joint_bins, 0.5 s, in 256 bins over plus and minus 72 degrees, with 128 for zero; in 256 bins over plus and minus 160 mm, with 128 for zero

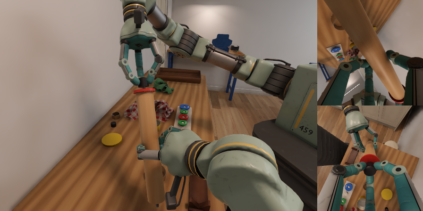R joints 108 37 -71 68 -109 130 -146, 547 -192 373, 0 49 -87, 81 -52 -29, 20, tips 0 -18 145, 15 9 145, -16 9 145. L joints 67 20 -54 104 -121 69 60, 526 -109 227, 20 -86 -47, 98 17 10, 26, tips 0 47 146, 5 -6 143, -5 -6 143. Torso joints 323. Base. Camera 632 210 513, -27 -85 -46, -96 29 3

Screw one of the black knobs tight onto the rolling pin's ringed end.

127 128 129 129 128 127 130 9 128 128 128 128 128 128 128 128 128 128 128 128 128 128 128 128 40 128 128 128 128 128 128 128 128 128 128 128 128 128
